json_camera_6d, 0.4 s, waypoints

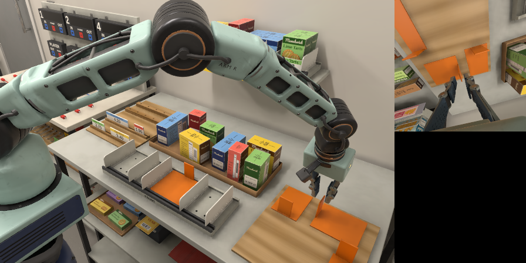R 336 164 790, 22 67 71, -76 -35 56, 24. Base. Camera 665, -1 -85 -52
{"arm": {"position": [0.336, 0.164, 0.790], "rotation": [-0.619, 0.659, -0.428, -0.755, -0.349, 0.555], "gripper": 0.024}, "base": [0.000, 0.000, 0.000]}

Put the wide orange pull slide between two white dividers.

{"arm": {"position": [0.349, 0.193, 0.826], "rotation": [-0.602, 0.671, -0.433, -0.768, -0.339, 0.543], "gripper": 0.024}, "base": [0.000, 0.000, 0.000]}
